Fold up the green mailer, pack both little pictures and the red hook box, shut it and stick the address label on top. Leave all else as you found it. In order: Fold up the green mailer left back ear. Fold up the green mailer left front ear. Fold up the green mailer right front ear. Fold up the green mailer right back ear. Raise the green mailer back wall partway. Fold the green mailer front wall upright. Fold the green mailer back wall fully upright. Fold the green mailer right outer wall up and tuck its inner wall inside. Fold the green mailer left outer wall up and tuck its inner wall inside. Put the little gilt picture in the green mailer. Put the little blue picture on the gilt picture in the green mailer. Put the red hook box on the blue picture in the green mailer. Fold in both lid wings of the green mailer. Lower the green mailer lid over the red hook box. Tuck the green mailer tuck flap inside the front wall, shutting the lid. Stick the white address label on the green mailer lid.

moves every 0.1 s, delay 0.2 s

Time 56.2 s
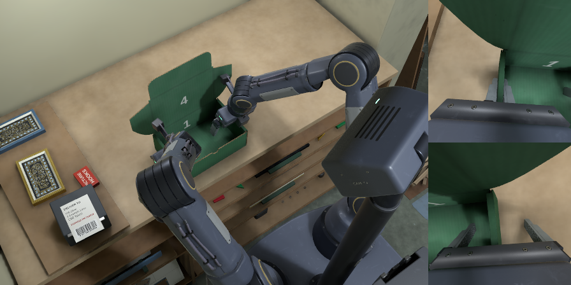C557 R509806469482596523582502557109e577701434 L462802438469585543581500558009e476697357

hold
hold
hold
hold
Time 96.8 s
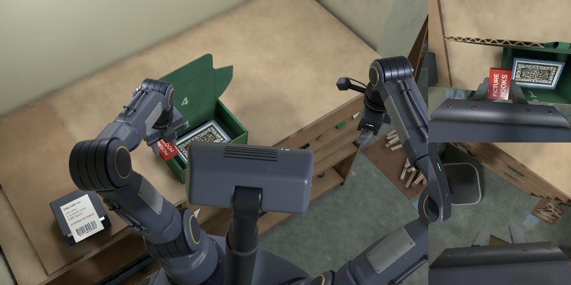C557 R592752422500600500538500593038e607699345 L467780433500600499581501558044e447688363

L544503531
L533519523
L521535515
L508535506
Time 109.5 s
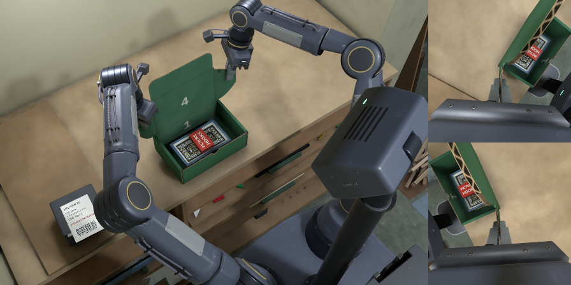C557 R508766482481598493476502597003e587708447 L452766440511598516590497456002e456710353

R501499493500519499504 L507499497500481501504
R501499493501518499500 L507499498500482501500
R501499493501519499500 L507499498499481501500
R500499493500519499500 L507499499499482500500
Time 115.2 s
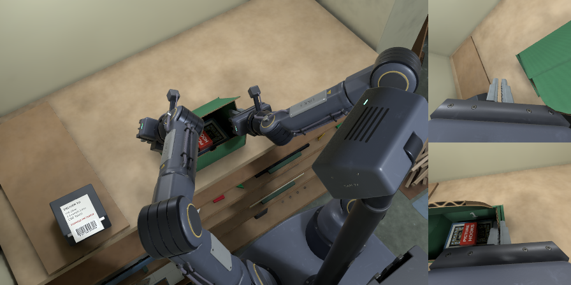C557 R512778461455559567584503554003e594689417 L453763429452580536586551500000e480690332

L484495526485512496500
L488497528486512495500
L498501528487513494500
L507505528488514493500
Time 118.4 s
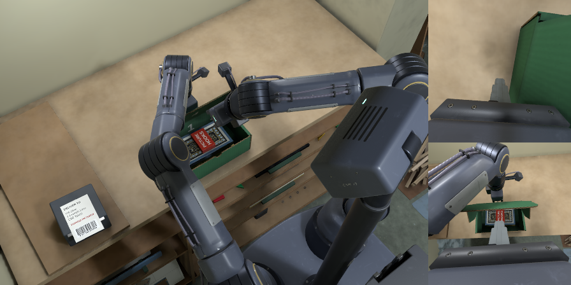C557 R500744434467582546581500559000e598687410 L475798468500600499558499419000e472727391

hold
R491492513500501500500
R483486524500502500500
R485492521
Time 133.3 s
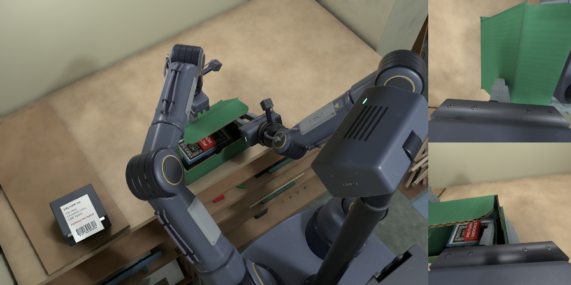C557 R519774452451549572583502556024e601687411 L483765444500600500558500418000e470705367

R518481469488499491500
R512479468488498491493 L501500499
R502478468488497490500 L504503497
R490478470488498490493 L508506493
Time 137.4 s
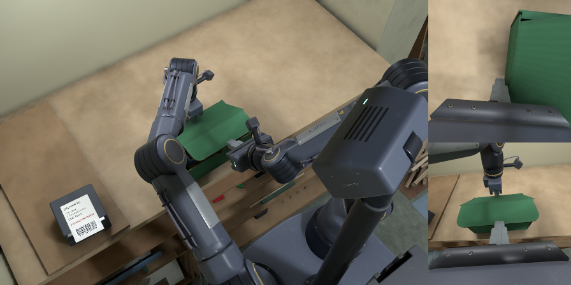C557 R509766425454562564581501558000e598686406 L478798465500600500558500418000e469726389

R499520502 L502511499
R498522504e478500499 L502510499
R496522506e476501499 L501507499501500501500
R494519508 L500505500502500501500
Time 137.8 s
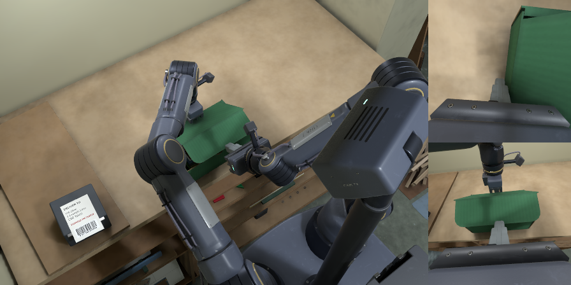C557 R508774427454562564581501558000e590686406 L479801466500600500558500418000e469727389

R492514511497500498500 L500504500502500501500
R491509513494500495500
R491503513492500493500 L500503499501500502500
R492499512490500492500
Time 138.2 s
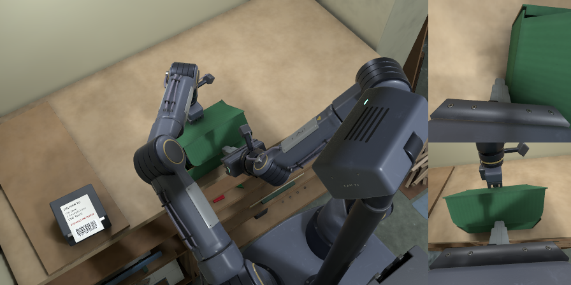C557 R505781430455565562581500558000e584686407 L478802466500600502558502419000e469727389

R494497508489500492500 L500502500503500502500
R496499504489500493500 L500502501504500503500
R498500501493500496500 L500501500
hold
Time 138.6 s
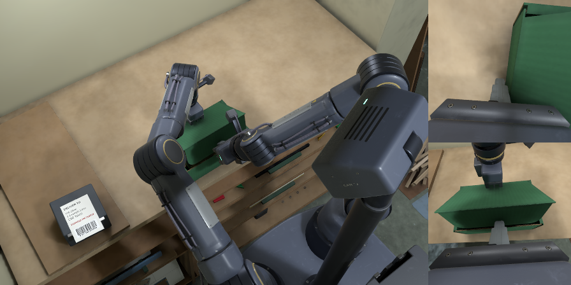C557 R503781434464578551581499558000e585687411 L478802466498600503558504419000e469727389

hold
R499498500500500500500
hold
hold
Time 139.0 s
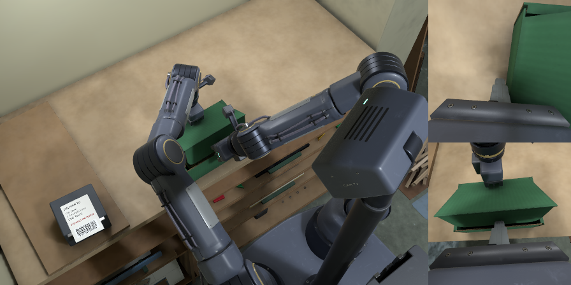C557 R503782434466581548581500558000e585688412 L478802466497600504558505419000e469726388

R500502499500500500500 L500501500503500502500
R501505498499499499500 L499500501505500504500
R502508497 L498500502507500505500
R502507497 L498500502507500505500
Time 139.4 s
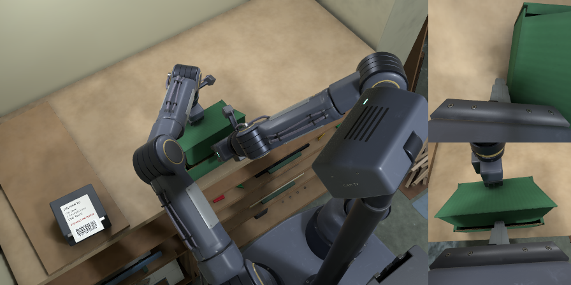C557 R503783434466581547582500558000e585688412 L478802466496600506558507419000e469726388

R503503498 L497501504508500506500
R505498498 L496501505509500507500
R511493491 L495500506511500508500
R518488483 L494499507513500509500
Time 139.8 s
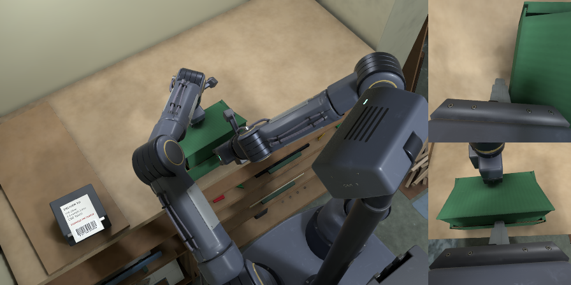C557 R504785433467582547581500559000e585688412 L477802468488598517557520420000e469721385

R518479483 L494498507513500510500
R515473488 L494498506513500510500
R510470493 L496498506512500508500
R508471496 L496497505511500507500
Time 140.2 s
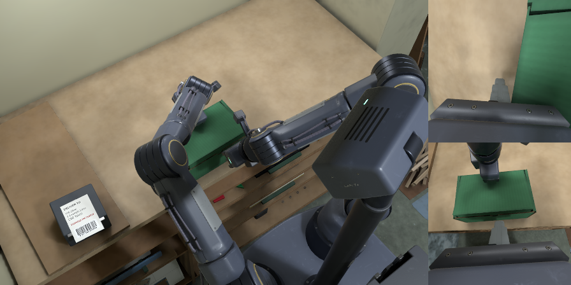C557 R511777427466582547581500559000e596686409 L475801471476591533553540426000e472716382

R507474497 L497497504509500506500
R506480499 L497498502507500505500
R503489500 L498501501504500504500
hold
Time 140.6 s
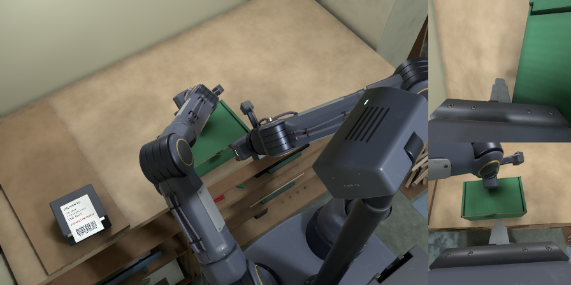C557 R514767426466582547581500559000e603687407 L474799472470586542550552431000e474713381

R500499499 L499503500
L499503500502500501500
hold
hold
L498482498
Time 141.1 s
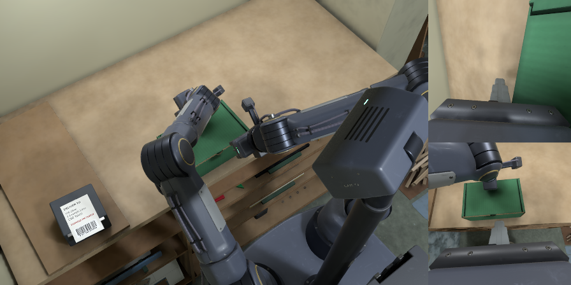C557 R514766426467582547581500559000e605687407 L474799473469585543550553431000e475712380

L497461495e498486482
L497448489503501502500e498480473
L495452480503501502528e498478468
L494464469506501504500e500475460
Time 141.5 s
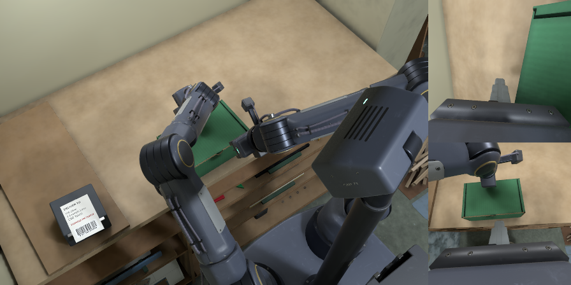C557 R514766426466582547581500559000e605687407 L473792472469584544549554432000e475709377

R500500503499500500500 L493476460508500505500
R495498519495500497500 L493484455508501506500
R490496538491500494500 L492487453508501506500
R487496549489501492500 L492489452509501505500
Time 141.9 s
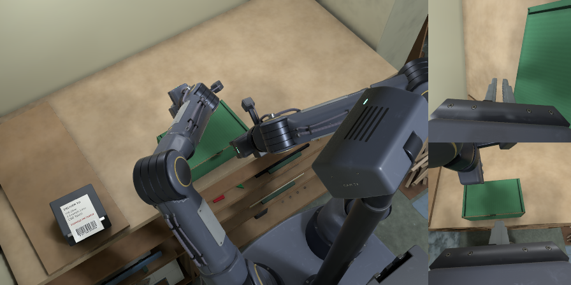C557 R514766427466582546581500559000e605687407 L471776460465579551546562436019e475699360

R487496549489500492540 L493489452509501505500
R487496549489500492500 L493488451508501506500
R488496550489500492500 L493488451508501506500
R488496549489500492500 L493488452508500505500
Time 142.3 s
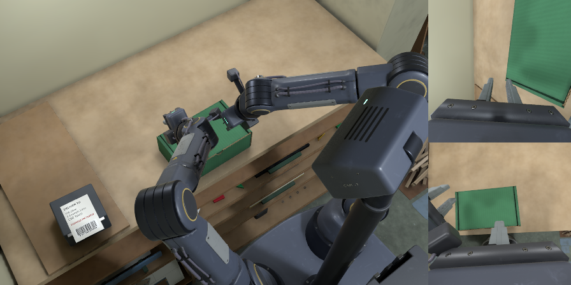C557 R509764445476591534581500558000e597688413 L467771440460568561539573444028e479691338

R487495548490499492500 L493488453508501505500
R487495548490500492500 L492488453508501506500
R487495549490500492500 L492488453509501506500
R489495543491500494500 L494490460507500505500
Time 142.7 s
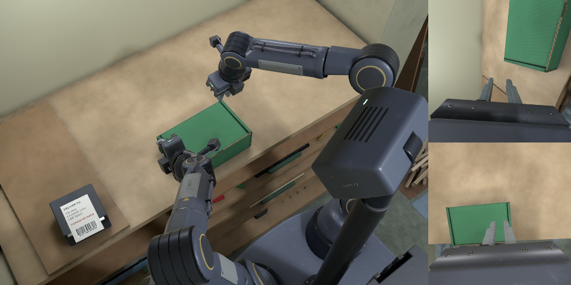C557 R504763466487598518581500558023e582693425 L464766420456557569532582453028e487689315

R490496537492500495500 L495492465506500504500
R492497531494500496500 L496493471505501503500
R495498518497500497500 L498495481503501502500
R499498507
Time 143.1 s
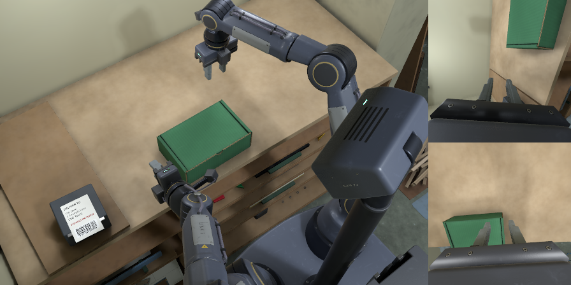C557 R499761484497600503581500559040e564707438 L461762403453545575526589462028e499692294

hold
hold
hold
hold
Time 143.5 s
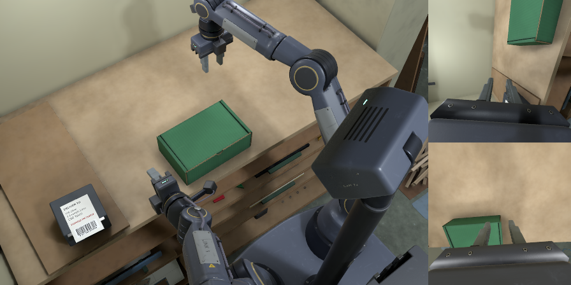C557 R497761489500600500581500559040e558713441 L460761398453543577524590464028e503695288

B497503500
B487510500
B474520500
B465526500
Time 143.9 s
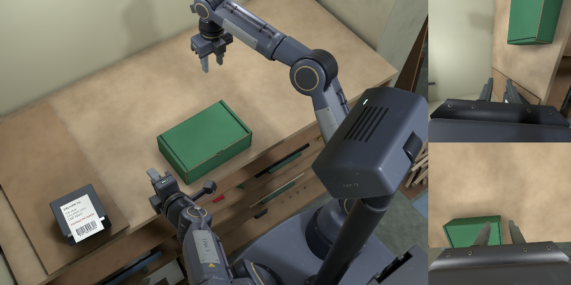C557 R497761487500600500581500559040e558713438 L460761397452543577524590464028e503695285

B466526500
B472521500
R500502503 B486511500
hold
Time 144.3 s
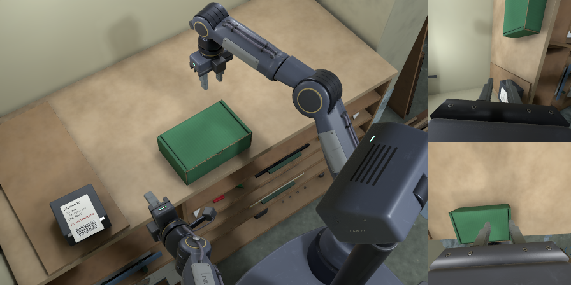C557 R497760470500600501581500559040e558713424 L460761379452542577524591465028e503695271

hold
hold
hold
hold
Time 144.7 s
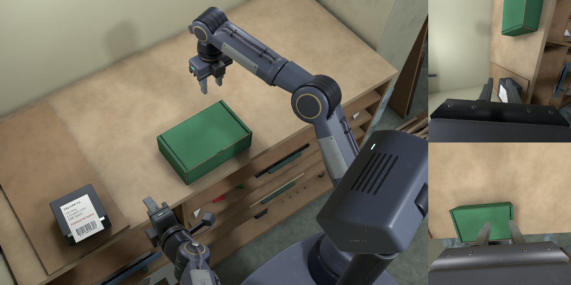C557 R497761469500600500581500558040e557713420 L460761378453543577524590464028e502695268

hold
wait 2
L501503499499501499500
L503510499496502498500
L504519499493504496500
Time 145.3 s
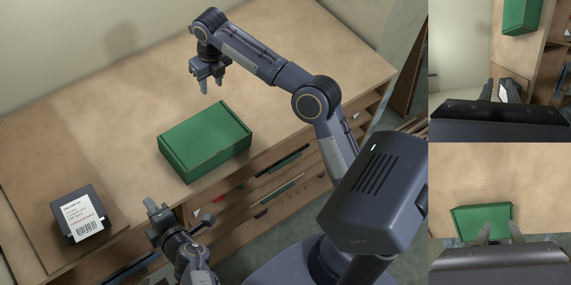C557 R496761469500600500581500559040e557713420 L460761378453543577524590464028e502695268

L506527498490506493500
L509532498489508491500e493492518
L513534498489510489500e489492521
L515535498491512487500e486492525
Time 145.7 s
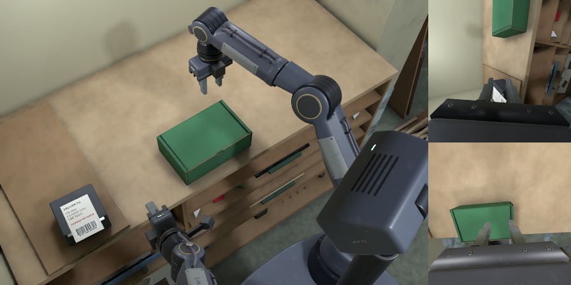C557 R496761469500600500581500559040e557713420 L461770377462555574528584453028e501692273

L516531500494513486500e484492528
L515525503499513486500e481494529
L512519505504513486500e477496531
L504509508511510489500
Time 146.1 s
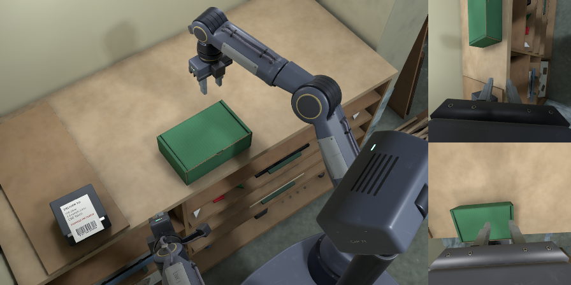C557 R496761469500600500581500559040e557713420 L466782377482567572532573440028e496690281

L495502510516506492500
L483496510519502497500
L470492507521497502500
L460491502521492507500
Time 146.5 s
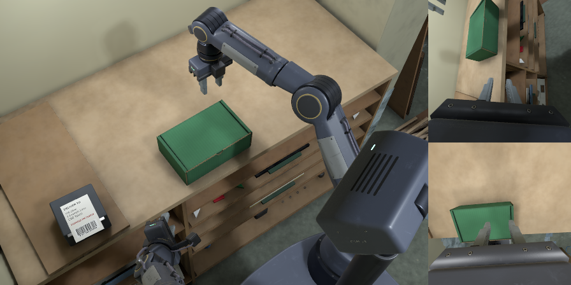C557 R496761469500600500581500559040e557713420 L468788380504558581536575444028e486689293

L452492495519488511500e467514514
L447493487516485515500
L448495481513483516500
L452497477509483517500
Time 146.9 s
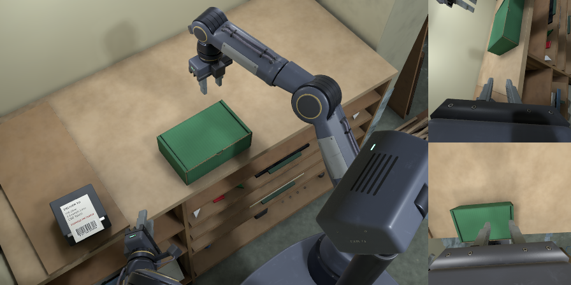C557 R496761469500600500581500559040e557713420 L452785382492532594533590472028e473693301

L458498474506483516500
L465499474503484515500
L474500478502487512500
L483500485501492508500
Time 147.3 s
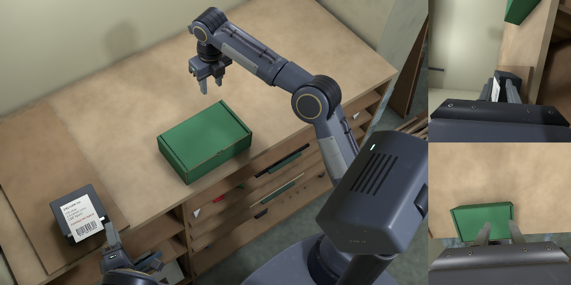C557 R496761469500600500581500559040e557713420 L431784372464514592515598491028e462699304

L491500491500496504500
hold
hold
hold
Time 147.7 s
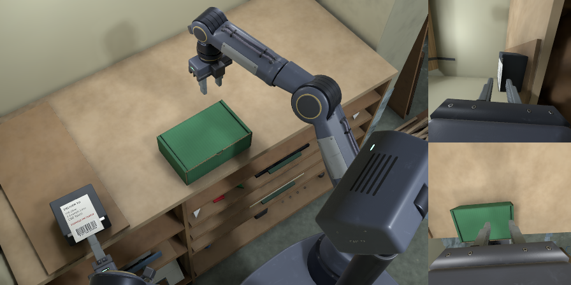C557 R496761469500600500581500559040e557713420 L422784365450507586503600494028e458703304

hold
hold
L502499501
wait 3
L497501507503499502495
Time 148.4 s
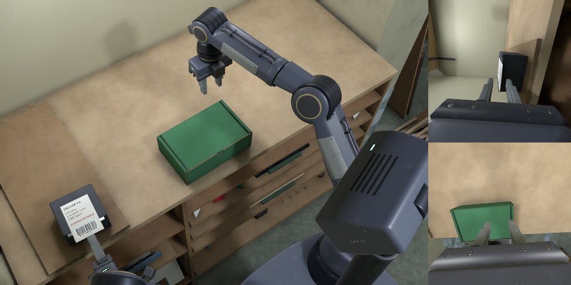C557 R496761469500600500581500559040e557713420 L422784366450507587504600494028e458703305

L493503514506498504500
L491503516505499503500
L493500513
L496498508501500500495
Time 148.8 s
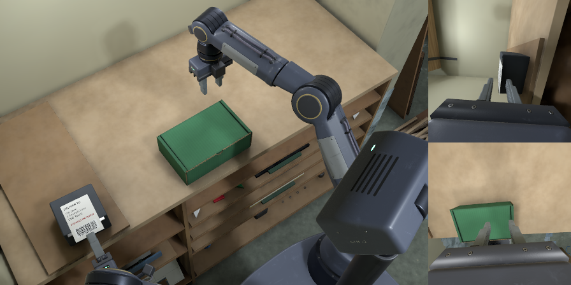C557 R496761469500600500581500559040e557713420 L421785369449502586501600498028e454706307

L499498504
L500499502500500500497
hold
hold
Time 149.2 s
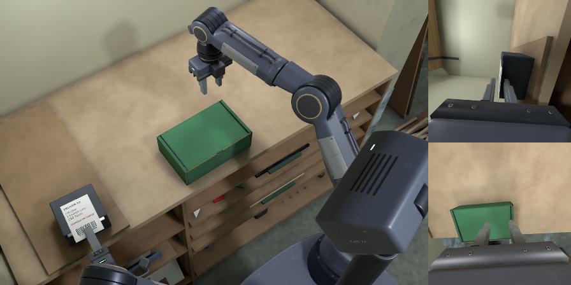C557 R496761469500600500581500559040e557713420 L418785373449500586500600500018e452708309

L501499499500500500495
hold
L501499499500500500497
hold
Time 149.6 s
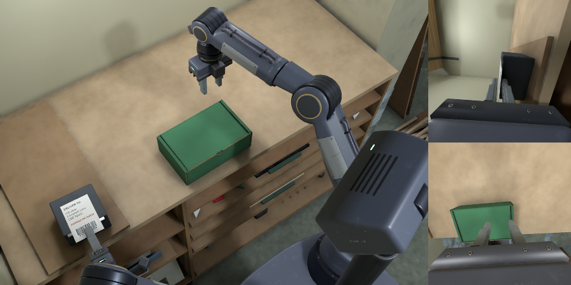C557 R496761469500600500581500559040e557713420 L418785373449500586500600500010e452708310

L502499499500500501497
L503497498
L504494495500500500500
L506488491
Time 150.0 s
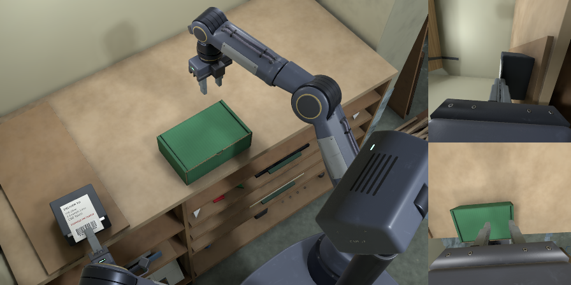C557 R496761469500600500581500559040e557713420 L418785373449500586500600500000e452708310

L507483489
L510477486
L511474483
L509481487
